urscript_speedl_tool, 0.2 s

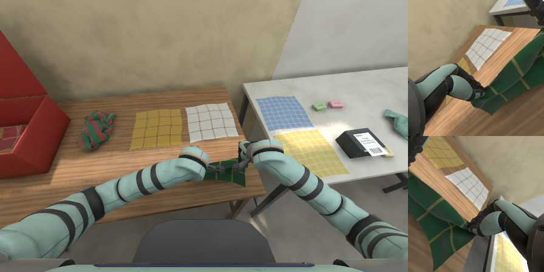R 140 549 301, 0 100 -2, -12 2 99, 0, tips 12 33 104, 17 36 103, 5 40 105. L -29 549 281, 0 100 -2, 12 -2 -99, 0, tips 14 -31 105, 18 -39 104, 3 -41 106. Base. Head 0 52. Camera 1476, 0 80 59, 100 0 0

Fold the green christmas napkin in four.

speedl(in_tool([-0.003, 0.085, 0.023, 0.13, 0.02, 0.00]), a=5) # right
rq_move(255) # right
set_thumb([0.000, 0.000, 0.000]) # right
set_index([0.000, 0.000, 0.000]) # right
set_middle([0.000, 0.000, 0.000]) # right
speedl(in_tool([0.000, -0.081, 0.028, -0.13, 0.02, 0.00]), a=5) # left
rq_move(255) # left
set_thumb([0.000, 0.000, 0.000]) # left
set_index([0.000, 0.000, 0.000]) # left
set_middle([0.000, 0.000, 0.000]) # left
set_base([0.000, 0.000, 0.00])
set_head([0.00, 0.00])
